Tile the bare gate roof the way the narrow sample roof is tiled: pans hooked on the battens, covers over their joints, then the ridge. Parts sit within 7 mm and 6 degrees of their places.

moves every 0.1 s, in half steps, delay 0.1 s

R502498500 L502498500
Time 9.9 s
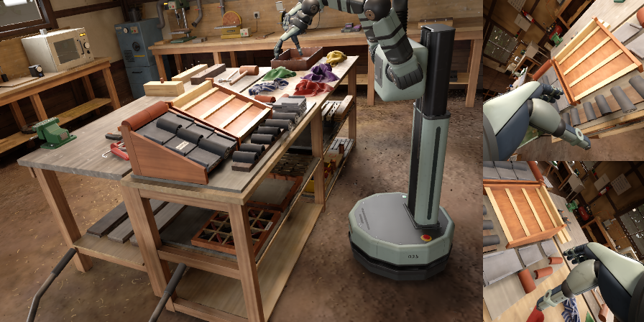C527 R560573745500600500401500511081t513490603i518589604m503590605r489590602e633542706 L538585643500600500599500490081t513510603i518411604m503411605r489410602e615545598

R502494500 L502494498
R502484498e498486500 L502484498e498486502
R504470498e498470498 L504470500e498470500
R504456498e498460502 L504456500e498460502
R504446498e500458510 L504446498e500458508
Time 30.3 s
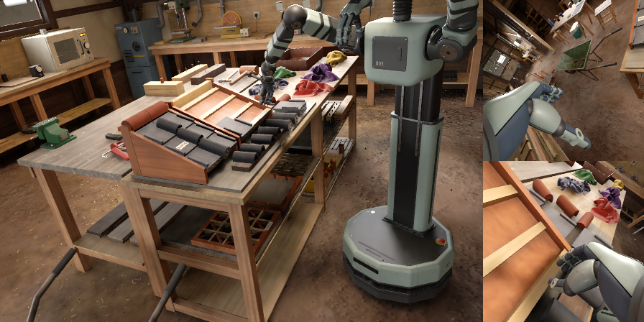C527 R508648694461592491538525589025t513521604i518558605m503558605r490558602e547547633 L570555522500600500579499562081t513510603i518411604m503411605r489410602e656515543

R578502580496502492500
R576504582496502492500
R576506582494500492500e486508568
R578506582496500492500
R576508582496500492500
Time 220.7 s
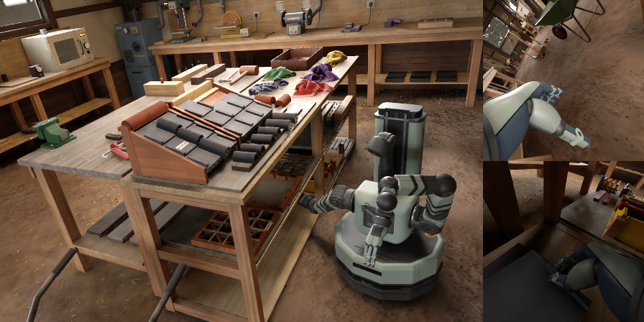C527 R491843768445583503533519593006t515526605i517546605m502544604r489541601e567819700 L583746508500600501563499577081t513510603i518411604m503411605r489410602e662707547

B563528464
B560528465
B557526467
B552524470
B547521473
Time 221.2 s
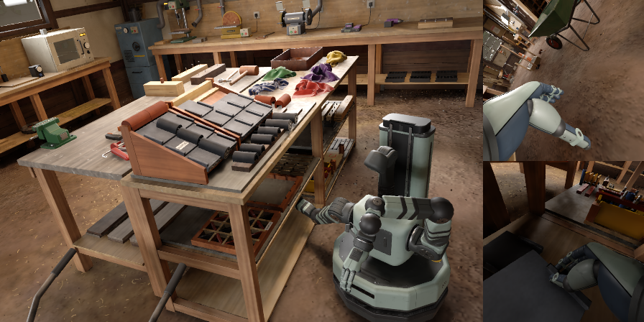C527 R500843753445583510545519588006t515526605i517546605m501544604r489541601e566819675 L557746482500600501573499568081t513510603i518411604m503411605r489410602e641707510

B540518477
B532515482
B524512486
B515508491
B507503496
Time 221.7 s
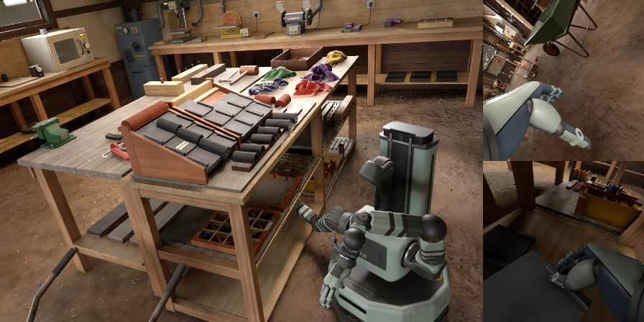C527 R504843742447583514552519584006t515526605i517546605m501544604r489541601e564819660 L540746468500600501578499562081t513510603i518411604m503411605r489410602e625707490

hold
hold
hold
hold
hold
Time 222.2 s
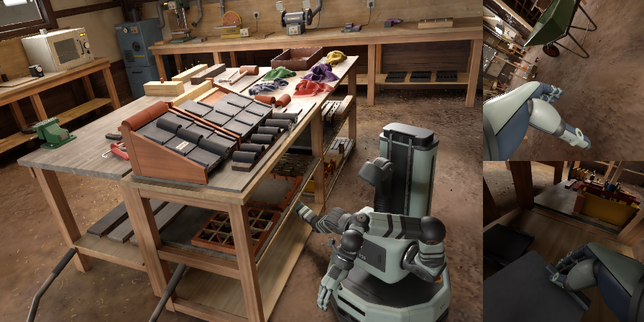C527 R505843742447583515552519583006t515526605i517546605m501544604r489541601e564819659 L538746467500600500579500562081t513510603i518411604m503411605r489410602e624707488

Rt501540477m503489494
hold
hold
R512496498
R528494497498498502500
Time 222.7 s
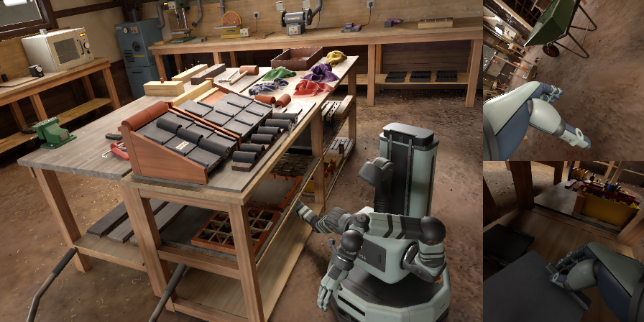C527 R505843742447583515552519583006t514526605i517546605m501544604r489542602e564819659 L538746467500600500579499562081t513510603i518411604m503411605r489410602e624707488

R554494496496496502500
R574492494496496502500
R592492491498496502500
R602490491498494502500
R606490491496494500500
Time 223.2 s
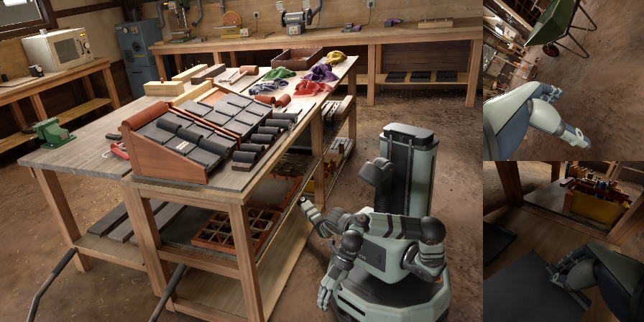C527 R523842740446583511549520585006t514526605i517546605m501544604r489542602e570825654 L538746467500600500579499562081t513510603i518411604m503411605r489410602e624707488

R604488493496496500500
R606488493496496502500
R606488493498494502500
R606486493498494500500
R606486495498496500500t501540477i499479488m503488493
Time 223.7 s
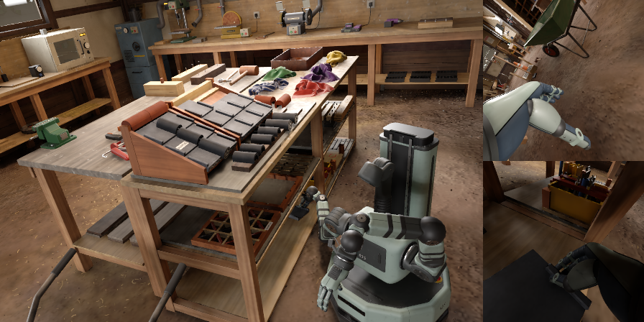C527 R551840738445583507544522587006t514526605i517546605m501544605r489542602e570829649 L538746467500600500579499562081t513510603i518411604m503411605r489410602e624707488

R606486495498496502500
R606486495498494500500
R604484495498494500500m499489495
R604482497498496500500i499480489m498490495r502492496
R604480497498496500500
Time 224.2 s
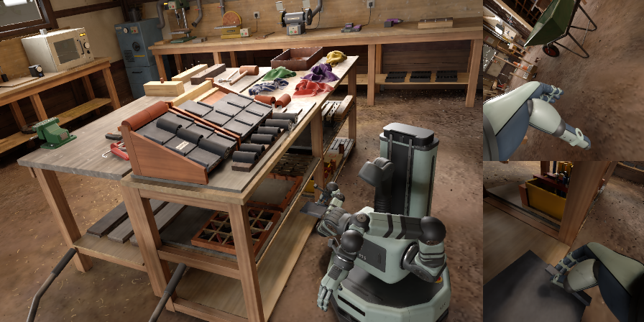C527 R579836737445584503540522589006t512526605i517545604m505546605r489544603e570823655 L538746467500600500579500562081t513510603i518411604m503411605r489410602e624707488

R606480499500496500500m500488493
R606478499500494500500
R604476501500494500500
R596476503500496500500t504540477m503487493
R582478502500496500500
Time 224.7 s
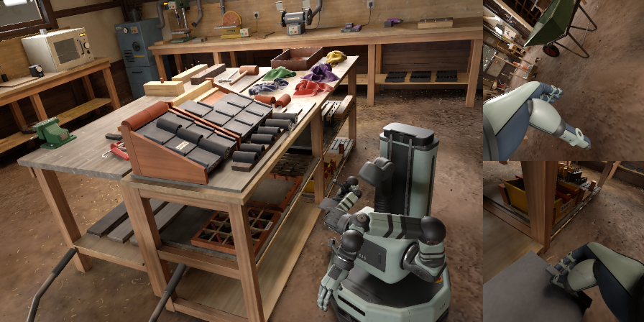C527 R607831737446584501535522591006t512526605i517545605m501545605r490543602e583814663 L538746467500600500579500562081t513510603i518411604m503411605r489410602e624707488

R560482502
R538486503500498500500m499489494
R516492502
R506496500
hold
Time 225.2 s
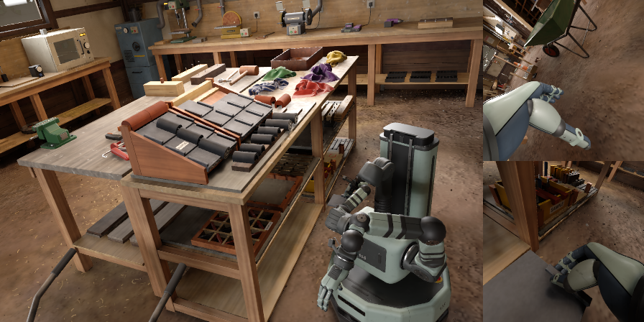C527 R618828738446584500533521592006t513526605i518545605m502545605r490543602e594808664 L538746467500600500579500562081t513510603i518411604m503411605r489410602e624707488

Rt504540477m502488493
hold
R500492498 L500496498
R500484498t504540477m500489494r501492496e496490500 L500490498e500490500
R500476500e498480500 L500482498e500480498
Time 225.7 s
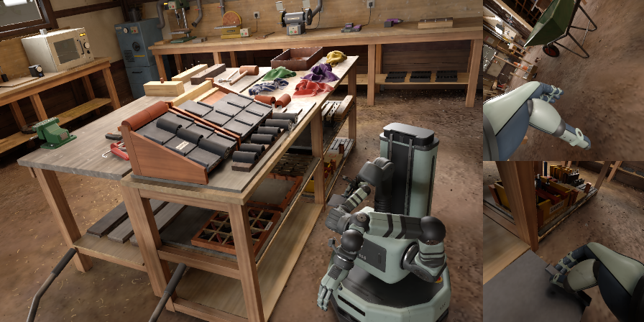C527 R618828738446584500533521592007t513526605i518545605m505545605r490544602e594808664 L538745467500600500579500562081t513510603i518411604m503411605r489410602e623707488

R500470500e502472498 L502474498e500472498
R502464500498500500500e502466498 L502468500e500466500
R502458500e502460500 L500460500e500460502
R500450498e502454502 L500454498e498456504
R500444498e500452504 L500448498e498456506
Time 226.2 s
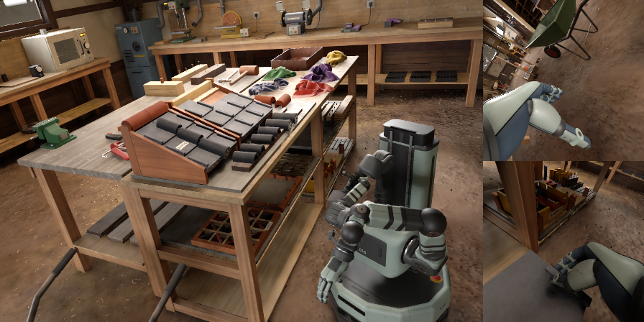C527 R618819738446584500533521592006t513526605i518545605m504545605r489543602e594800664 L538736467500600500579500562081t513510603i518411604m503411605r489410602e624699488

R500444500e500452504 L500450498e498456504
R500454500t505540477e502456500 L500458498e500458500
R500458500e504458500 L502462498e500458498
R502456498e502458500 L502460498e500458500
R502454498e502456500 L500458498e500458500
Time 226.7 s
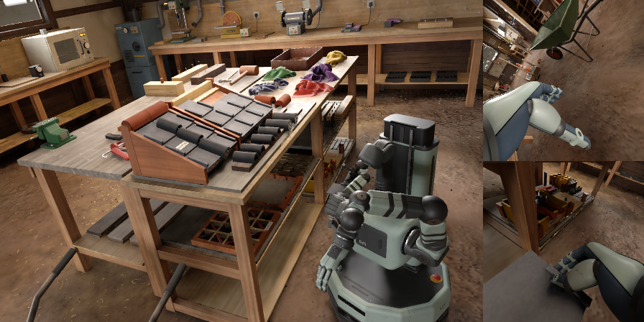C527 R618807738446584500533521592006t514526605i518545605m504545605r489543602e594788665 L538724467500600500579500562081t513510603i518411604m503411605r489410602e623687489

R500454500e502456500 L500458498e500458500
R500456500e502458500 L500460500e500458500
R500454498e502456500 L500458500e500458500
R500456498e502456500 L500460498e500458500
R502452500e502456500 L500458498e500458500
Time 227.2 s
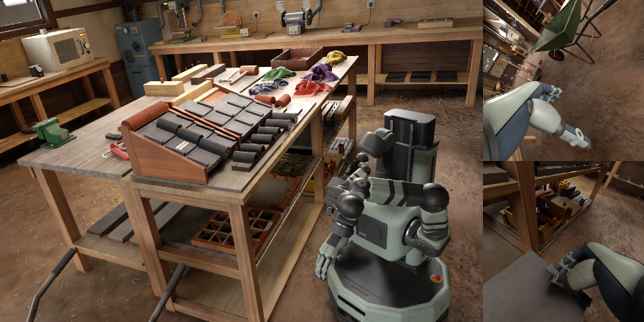C527 R618795738446584500533521592006t514526605i518545605m504545605r489543602e594777665 L538712467500600500579500562081t513510603i518411604m503411605r489410602e623676489

R502454500e502458500 L502458498e500458500
R500456500e502458500 L502460498e500458500
R500458498e502458500 L500462498e500460498
R500454498e502456500 L500458498e500458500
R502454498e502456500 L500458498e500458500
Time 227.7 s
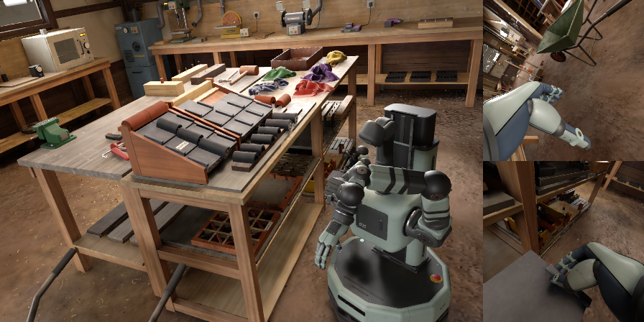C527 R618784738446584500533521592006t514526605i518545605m504545605r489543602e594766665 L538701467500600500579500562081t513510603i518411604m503411605r489410602e623665489

R502452500e502456500 L500458498e500458502
R500456500e502458500 L500460498e500460500
R500458500t506540477r502492496e502458500 L502462498e500460500
R500456498e502458500 L502460498e500460500
R500458498e502458500 L500460498e500460500
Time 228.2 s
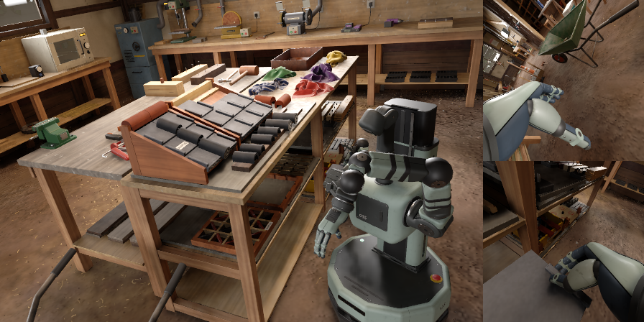C527 R618773738446584500533521592006t514526605i518545605m504545605r490543602e594755665 L538690467500600500579500562081t513510603i518411604m503411605r489410602e623654489

R500456498e502458500 L500460500e500458500
R502454498e502456500 L500458498e500458500
R502454500e502456500 L500458498e500458500
R500454500e502456500 L500460498e500458500
R500456498e502458500 L500460498e500458500
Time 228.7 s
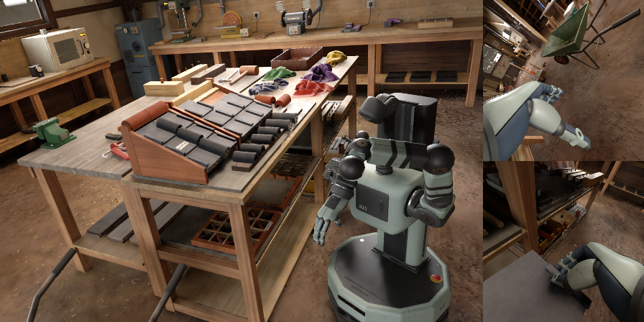C527 R618762738447584500533521592006t515526605i518545605m504545604r491541601e594743665 L538679467500600500579500562081t513510603i518411604m503411605r489410602e623642489

R500454498e500458500 L502460498e500458500
R502454498e502456500 L502458498e500458500
R502454500m500490495r500495497e502456500 L500458498e500458500
R502458500e502458498 L500462498e500458498
R500464498e502462496 L500470498e502460494
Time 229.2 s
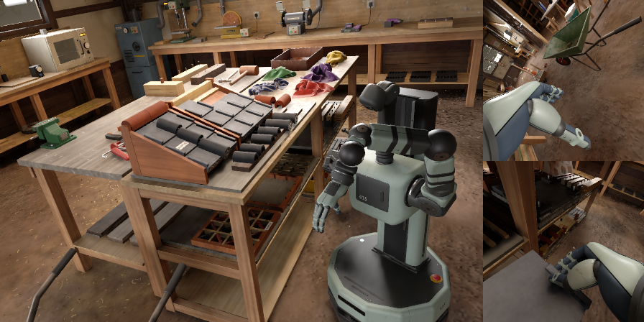C527 R618750738447584500533521592006t515526605i518545605m503544604r490541601e594732665 L538668467500600500579500562081t513510603i518411604m503411605r489410602e623631489

R500472498e504468496 L502476498e502468494
R500480498e502480498 L502484498e500480498
R500488498e502492500 L500492498e500492500
Re500496500
Rt503541477m503490495r501497498
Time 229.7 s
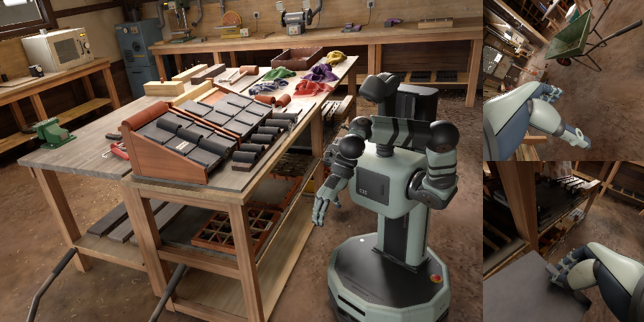C527 R618746738447585500533521592006t516526605i517545605m501544604r490541600e594726664 L538663467500600500579500562081t513510603i518411604m503411605r489410602e624624488

hold
hold
Rm498490495
R502492500 L502494498
R502484500e504486500 L502488498e500488500
